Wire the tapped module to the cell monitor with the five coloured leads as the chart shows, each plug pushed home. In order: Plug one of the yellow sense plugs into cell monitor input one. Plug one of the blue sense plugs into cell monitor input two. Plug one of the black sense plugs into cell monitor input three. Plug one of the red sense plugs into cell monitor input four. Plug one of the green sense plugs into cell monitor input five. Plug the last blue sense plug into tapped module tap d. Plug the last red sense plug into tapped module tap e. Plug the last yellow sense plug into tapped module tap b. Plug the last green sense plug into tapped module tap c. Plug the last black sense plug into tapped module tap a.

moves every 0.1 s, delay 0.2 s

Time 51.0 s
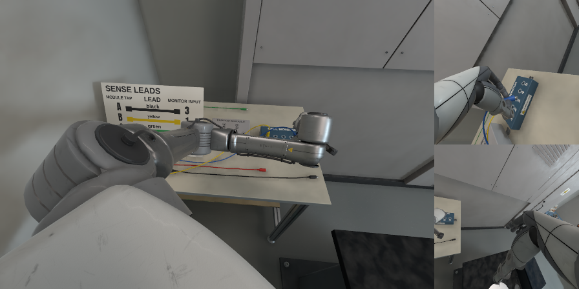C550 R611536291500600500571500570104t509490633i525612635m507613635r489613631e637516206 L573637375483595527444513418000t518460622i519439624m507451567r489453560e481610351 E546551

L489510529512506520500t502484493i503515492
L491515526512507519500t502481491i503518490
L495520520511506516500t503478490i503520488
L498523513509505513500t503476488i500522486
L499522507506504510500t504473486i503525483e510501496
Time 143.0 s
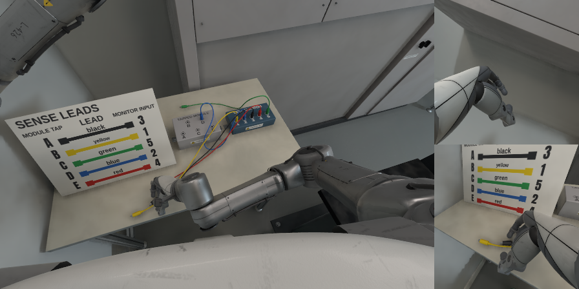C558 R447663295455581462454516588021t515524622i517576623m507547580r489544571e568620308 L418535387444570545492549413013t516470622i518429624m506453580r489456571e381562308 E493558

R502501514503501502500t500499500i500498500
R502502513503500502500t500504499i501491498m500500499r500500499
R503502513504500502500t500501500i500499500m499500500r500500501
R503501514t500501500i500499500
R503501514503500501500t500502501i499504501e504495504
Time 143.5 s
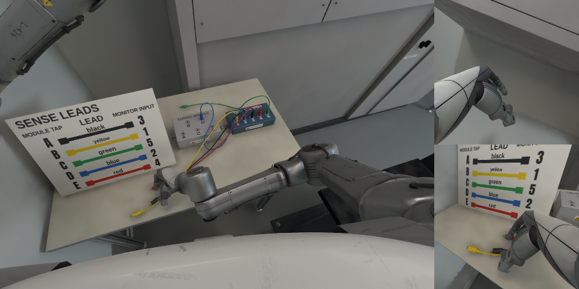C558 R447664303452581467454509588014t516528622i518568623m507547580r489544570e571619309 L418535387444570545492549413013t516470622i518429624m506453580r489456571e381562308 E493558

R502502513504500502500e504496503
R502502514503501502500
R503501513503501502500
R503501511503500501500
R502501507502500501500
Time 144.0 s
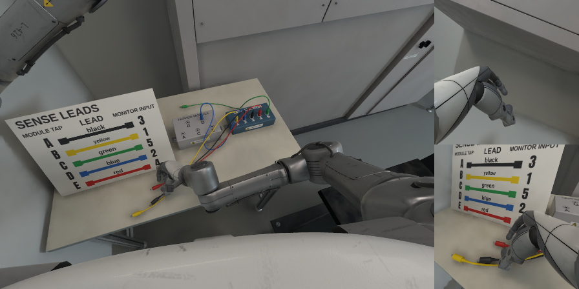C558 R448665311450582471454503589013t516530622i518572624m506547580r489544572e573618310 L418536387444570545492549413013t516470622i518429624m506453580r489456571e380562308 E493558

R501500503
hold
hold
R496501498499500500500
R491503497498500499500
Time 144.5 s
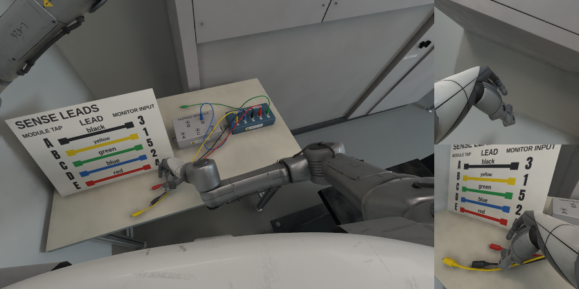C558 R449666314449582474454500589013t516530623i518572624m506547580r489544572e574618310 L418536387444570545492549413013t516470622i518429624m506453580r489456571e380562308 E493558

R488506496498500498500
R487508495498500498500
R491509497e488501502
R496509498499500500500
R500507499
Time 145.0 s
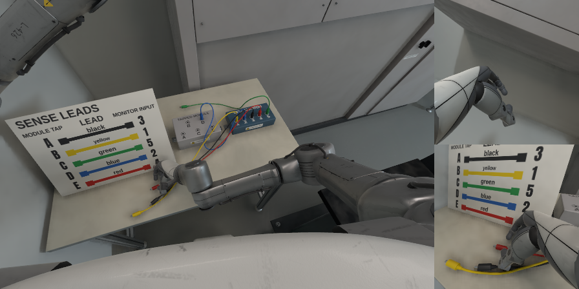C558 R443669313451582471454505589013t516530623i518572624m506547580r489544572e568619310 L418536387444570545492549413013t516470622i518429624m506453580r489456571e381562308 E493558

R502504499
R502502499
hold
Ri500500501
hold
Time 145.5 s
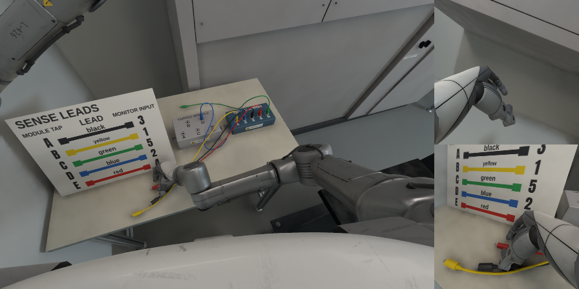C558 R442672313451582470454505589013t516530623i518571623m506547580r489544572e567620309 L418535387444570545492549413013t516470622i518429624m506453580r489456571e381562309 E493558

hold
hold
Rt500501500
Rt501505500i500497501
Ri500496501
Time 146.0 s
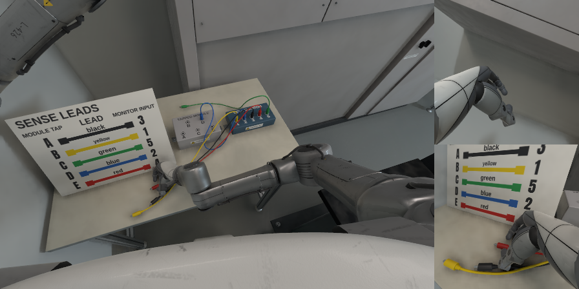C558 R442672313451582470454505589013t516530623i518571623m506547580r489544572e567620309 L418535387444570545492549413013t516470622i518429624m506453580r489456571e380562308 E493558

Rt501506500i500496501
Rt501506500i500495500
Rt501506500i500495500
Rt501506500i500495500
Rt500503499i500499499
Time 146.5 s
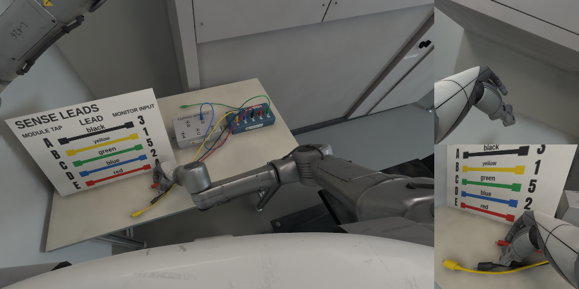C558 R443672313451582470454505589002t518538623i519565623m506547580r489544572e567620309 L418535387444570545492549413013t516470622i518429624m506453580r489456571e381562308 E493558

Rt501513494i502489494m501500498r500500497
Rt502522489i504479488m501500496
Rt503526487i505475485r500500497
Rt503525488m500500497r500500497
Rt503525487m500500497r500500497
Rt503525487i505477486m500500497r500500497
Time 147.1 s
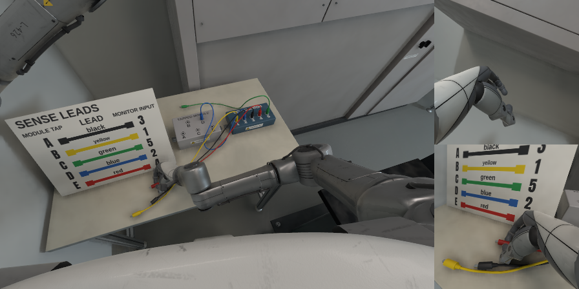C558 R443672313451582470454505589000t518541621i519563622m507547576r489544569e567620309 L418535387444570545492549413013t516470622i518429624m506453580r489456571e381562308 E493558

R501499499t503525487m500500497r500500497
R501498499t503525487m500500497r500501497
R501493499t503525488i505477487m500500497r500501497
R501486499t502520491i504482490m500500497r500501497
R503478500502499498500t501514494i502487494m500500497r500501497
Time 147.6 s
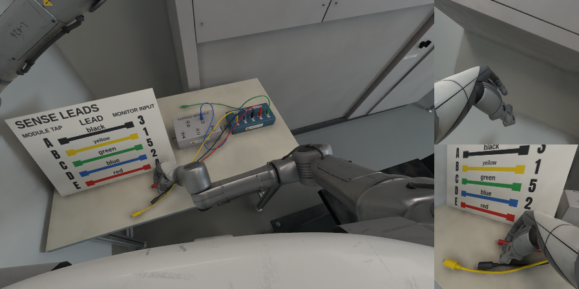C558 R443672313451582470454505589000t518541622i519563622m507547572r489544564e567620309 L418535387444570545492549413013t516470622i518429624m506453580r489456571e381562308 E493558

R505470502505497495500t501511496i502490496m500501497e498478523
R508464504509496492500t501513495i502488495r500502499e495469531
R512459506512495488500t501516493i503485492m500501500e491462536
R517458509514494485500t502519491i504482490e490456537
R521460511516493483500t502521490i504480488e490452535
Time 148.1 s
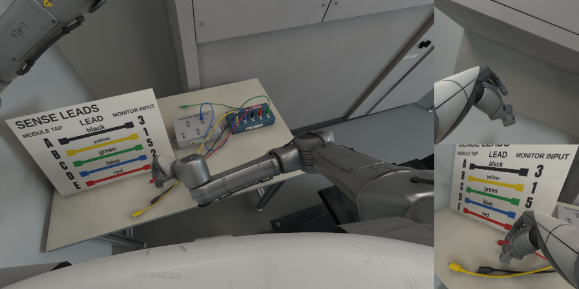C558 R445659314457587475452501588000t518541622i519563623m507548567r489546560e566611318 L418536387444570545492549413013t516470622i518429624m506453580r489456571e380562308 E493558

R524464513517492482500t502524488i505477486r500499500e491452531
R528466516517492482500t502525487i505476485e494451528
R530469517517492482500t503525487e498452524
R530472518517493482500t503525486e498455519
R529477522517493482500t503525486e499456516
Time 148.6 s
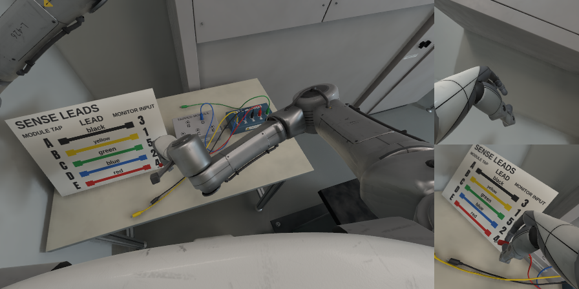C558 R458639322487599500440492580000t518542622i519563623m507549568r489547560e563587335 L418535387444570545492549413013t516470622i518429624m506453580r489456571e381562308 E493558

R527484525517493482500t503525487e499462512
R524492530517493482500t503525487e500468509
R521500535517493483500t503525487e499474506
R519505538516493483500t502522489i504480488e499477505
R518508539516493483500t502517493i503485492m500501499r500501499e498481504
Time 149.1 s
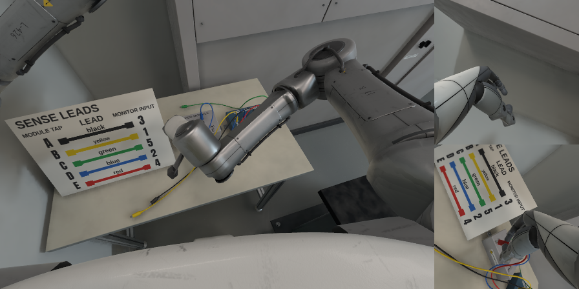C558 R474629337516593532427489567000t518541622i519562623m507549568r489546560e562566343 L418535387444570545492549413013t516470622i518429624m506453580r489456571e380562308 E493558

R516511536517493484500t501513494i502488494e494490502
R514515533517493484500t501515494i501487493e490496501
R510520526514494486500t501512495i499489495r500500501e486502500
R504524519512495489500t501514494i502488494m500499501
R501524511508497492500t502516492i503485492
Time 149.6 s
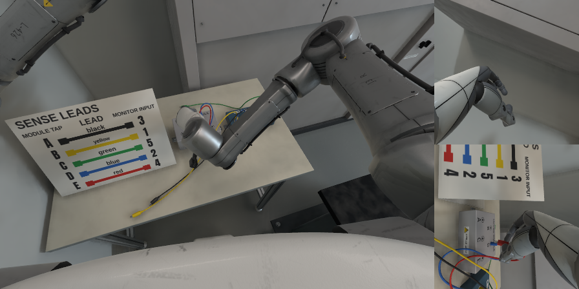C558 R483634359536570562416495554000t518541622i519563623m507550567r489547559e559559344 L418536387444570545492549413013t516470622i518429624m506453580r489456571e380562308 E493558

R500521504505498495500t502519491i504483490
R501514500t502522489i504480488
R501508499t502519491i504483490
R501503499t501513494i502488494m500501499r500500499
Rt501511495i502490495
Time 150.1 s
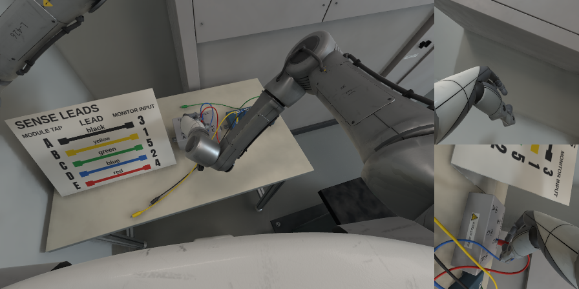C558 R485645366541555573413500549000t518541622i519563623m507549568r489547560e553565343 L418535387444570545492549413013t516470622i518429624m506453580r489456571e381562308 E493558

Rt501511495r499500500
Rt501512495m500499501
Rt501512495
R502500499501500500500t501512495
R504501500502500500500t501512495
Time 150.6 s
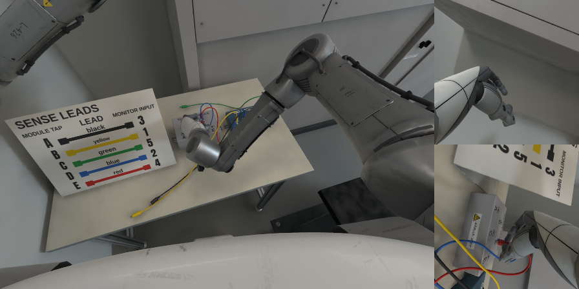C558 R484646366541555573413500549000t518541622i519563623m507549567r488547559e553566343 L418535387444570545492549413013t516470622i518429624m506453580r489456571e381562308 E493558

R506502501503500501500t501512495
R508502502504500501500t501512495r501499501e504501500
R511501502503500501500t501512495e505500500
R512499503t501512495e508497501
R513499504t501512495
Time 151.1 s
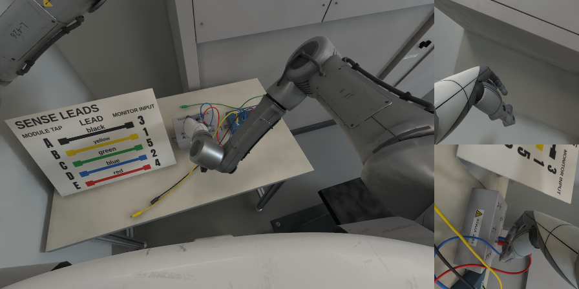C558 R486647367540552575413497549000t518541622i519563623m507548568r489547560e554567342 L418535387444570545492549413013t516470622i518429624m506453580r489456571e381562308 E493558

R513499504t501512495
R512500503t501512495
R509500503t501512495
R505499501t501512495
Rt501512495
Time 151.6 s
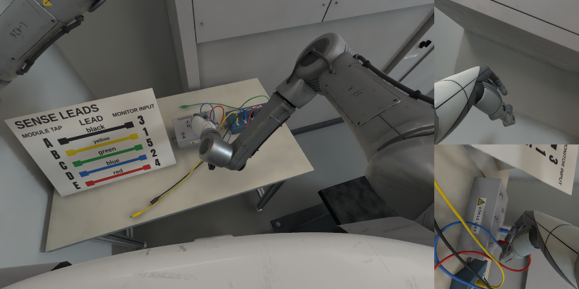C558 R493647369540552576413496549000t518541622i519563623m507548568r489546560e559566343 L418535387444570545492549413013t516470622i518429624m506453580r489456571e380562308 E493558

Rt501512495
Rt501512495
Rt501512495
R502500500500500499500t501512495
R502500499499500498500t501512495
R502502499t501512495
R501503499499500499500t501512495i502489495
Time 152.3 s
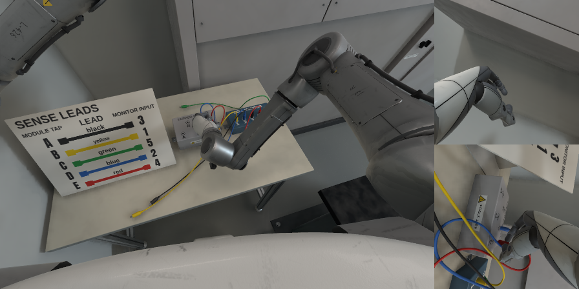C558 R494647370540552575413497549000t518541622i519563623m507548568r489546560e560565343 L418535387444570545492549413013t516470622i518429624m506453580r489456571e380562308 E493558

R501505498t501512495
R500505498t501512495
R501507499t501514494i502487494
R502509500t502517493i503485492e497504499
R502510500t502520491i504482490
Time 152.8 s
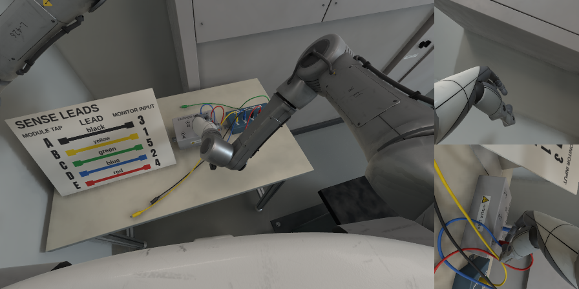C558 R494648370541552575413499549000t518541622i519563623m507548568r489546560e560566343 L418535387444570545492550413013t516470622i518429624m506453580r489456571e380562308 E493558

R502510500t502523490i504480489
R502508501t503525488i505478487
Rt503527486i505476485
R502503499t503527486
R502501499t503527486
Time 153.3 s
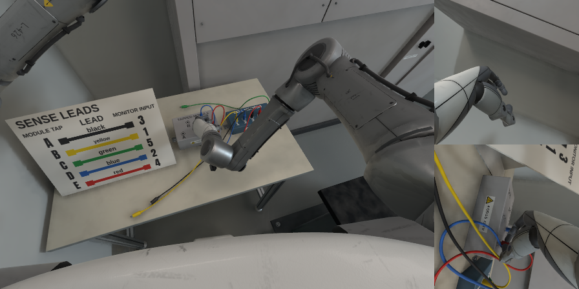C558 R494651370541552575413499549000t518541622i519562622m507548568r489546560e559568343 L418535387444570545492549413013t516470622i518429624m506453580r489456571e380562309 E493558

Rt503527486
Rt503527486
Rt503527486
Rt503527486
R502501500t503527486
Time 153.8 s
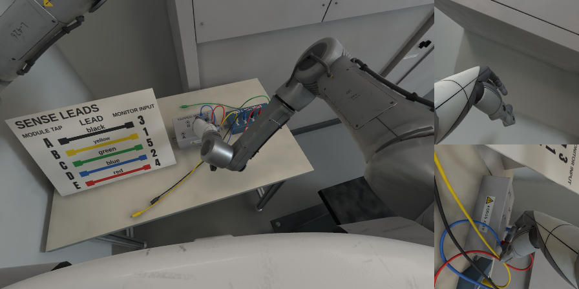C558 R494651370541552575413499549000t518541622i519563623m507548568r489546560e559568343 L418535387444570545492549413013t516470622i518429624m506453580r489456571e381562308 E493558

Rt502522489i504479488m500500501r500500501
Rt501509495i502490495m500499506r500498505
Rt499496499i499502500m499499509r500500507
Rt499493500i499505501m499501508r500498509
Rt499492501i499506502m500500506
Rt499494501i499504501m500499504
R501497499t499496501i499501500m500500502
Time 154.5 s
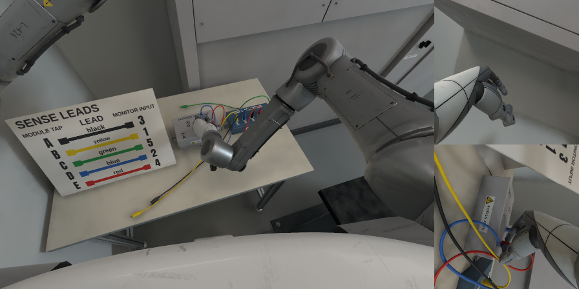C558 R494651370541552575413499549002t518538621i519565623m507548576r489545568e560568342 L418535387444570545492549413013t516470622i518429624m506453580r489456571e381562308 E493558

R500493499i500499500m500500501
R500489500t500499500
R500487500500499500500t500502500
R500487501e500487503
R501490501500500499500
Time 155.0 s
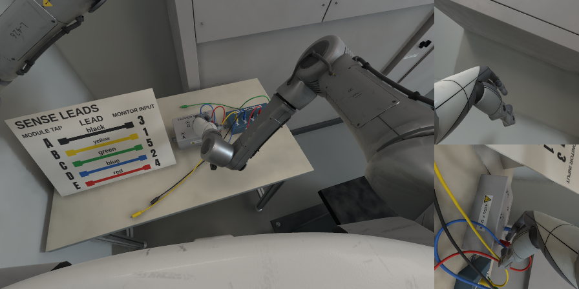C558 R494649370541552575413499549010t517532623i518568624m507547580r489544571e560566343 L418535387444570545492549413013t516470622i518429624m506453580r489456571e380562308 E493558

R501494500
R501497499
hold
hold
Rt500503500i500497500
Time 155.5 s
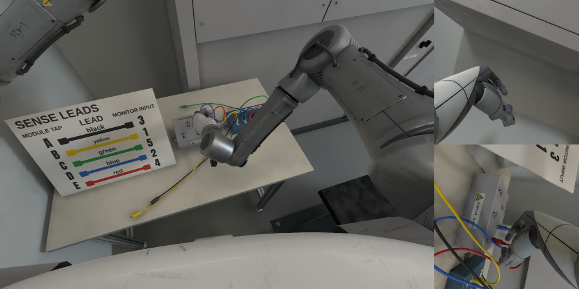C558 R494645371541552575412500548008t517534623i518568624m507547580r489544571e560562344 L418535387444570545492549413013t516470622i518429624m506453580r489456571e381562308 E493558

Rt501506500i501494500
hold
Rt501506500i501494500
Rt501506500i500494500
Rt501506500i500494500
Rt501508497i501492496m500500499
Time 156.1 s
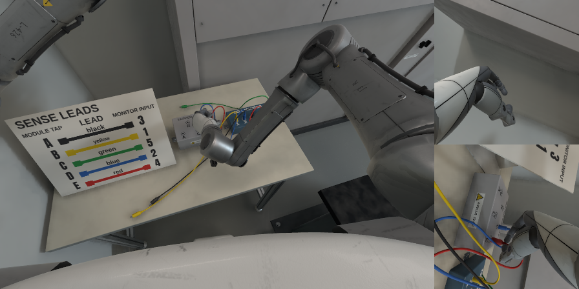C558 R494645371541552575412500548000t518541623i519561624m507547580r489544571e560562344 L418535387444570545492549413013t516470622i518429624m506453580r489456571e381562308 E493558

R501501499t502519491i504481489m500500497r500500497
R501503499t504528485i506473481m500500496
R501505499t504529484i506473480r500500497
R502507500t504529485i506474481m500500497r500500497
R502509500t504528485m500500497r500500497
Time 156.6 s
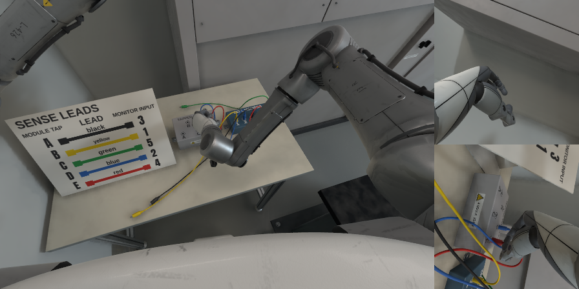C558 R494645371541552575412500548000t518543622i519558624m507547577r489544569e560563344 L418535387444570545492549413013t516470622i518429624m506453580r489456571e380562308 E493558

R502508500t504528485m500500497r500500497
Rt504528485m500500497r500501497
R502504500t504528485m500500497r500501497
R502503500t504528485m500500497r500501497
R502502500t504528485m500500497r500501498
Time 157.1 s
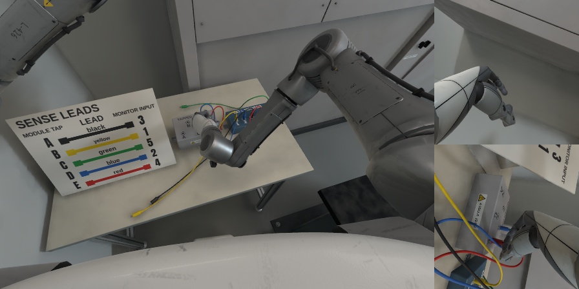C558 R494646371541552575412500548000t518543622i519558624m507547572r489544564e560564344 L418535387444570545492550413013t516470622i518429624m506453580r489456571e380562309 E493558

Rt504528485m500501498r500501498
Rt504528485m500501498r500501499
R502502500t504528485m500501499
Rt504528485
Rt503526486i506475482
Rt501516492i503486490m500500502r500499503
Rt499498498i500503497m500499505r500498508
Rt498487500i498513500m499499511r500498509
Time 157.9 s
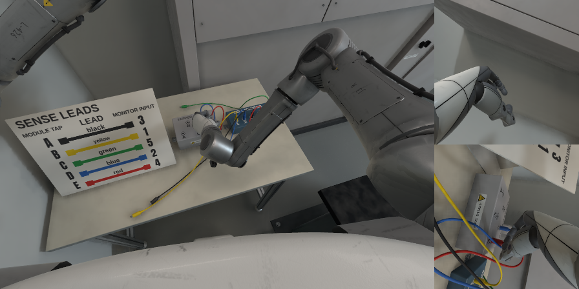C558 R494646371541552575412500548000t518543622i519558624m507548568r489546560e560564344 L418535387444570545492549413013t516470622i518429624m506453580r489456571e381562309 E493558

Rt498486501i498514501r500499507
Rt498488501
Rt499496500i499503500m500500502
Rt500500501i500499500
Rt500501500
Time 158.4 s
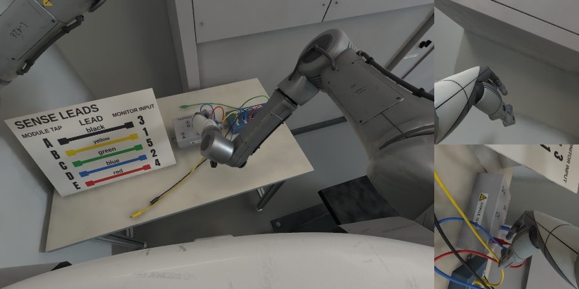C558 R494647371541552575412500548014t516530622i518572624m506547579r489544571e560564343 L418535387444570545492549413013t516470622i518429624m506453580r489456571e381562308 E493558

R501499499t500501500
hold
R500498497
R498495494
R496492490
R494489487
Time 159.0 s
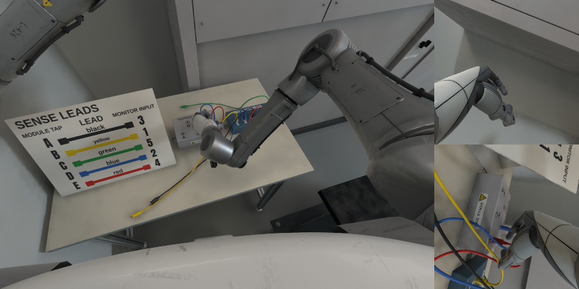C558 R494647370541552575412500548014t516530622i518572624m507547580r489544571e560564343 L418535387444570545492549413013t516470622i518429624m506453580r489456571e380562308 E493558

R491484483500500501500e491495501
R488480478498501502500e491492502
R485477473495502505500e492494501
R481476469492503508500e494496501
R478478465489504511500e496502500
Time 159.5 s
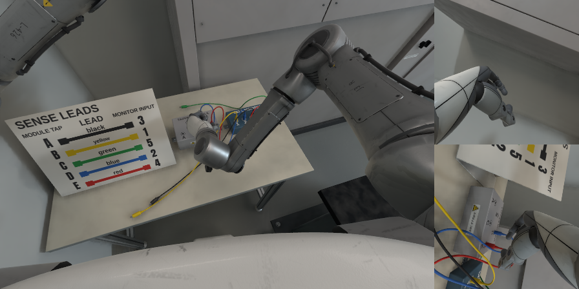C558 R490640363541554574413499548014t516530622i518572624m507547580r489544571e557562344 L418535387444570545492549413013t516470622i518429624m506453580r489456571e380562308 E493558

R476481462486506514500e497508499
R476484461485506516500e496513497
R475488461484506517500e495517496
R474494461484506517500e493522494
R474500461484506516500e492528492
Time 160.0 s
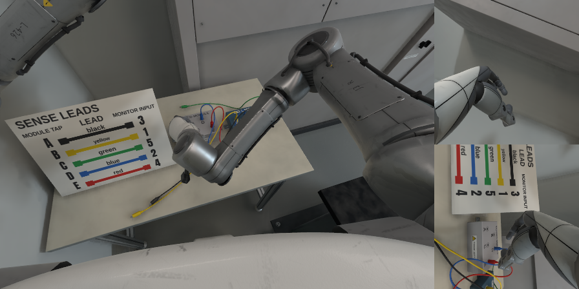C558 R477630343531577556418492557014t516530622i518572624m507547580r489544571e554564343 L418536387444570545492549413013t516470622i518429624m506453580r489456571e381562308 E493558

R474505461484506516500e492532489
R474508461484506517500e493535487
R474509462484506517500e494536485
R474509462484506517500e495537482
R474509461484506517500e496538479
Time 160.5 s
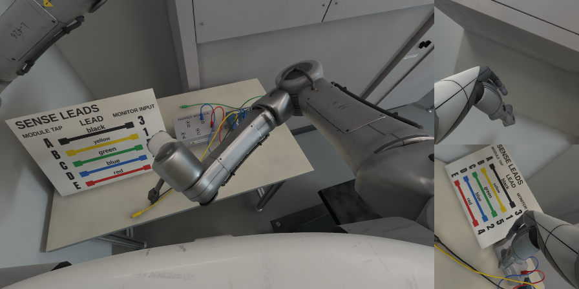C558 R461631320508596526429488569014t516530622i518572624m507547580r489544571e549580338 L418536387444570545492549413013t516470622i518429624m506453580r489456571e381562308 E493558

R475511462484506517500e498539477
R477516465484506517500e503539475
R480522471484506517500e511539473
R485531479484505518500e521539470
R490539486485505517500e528537469
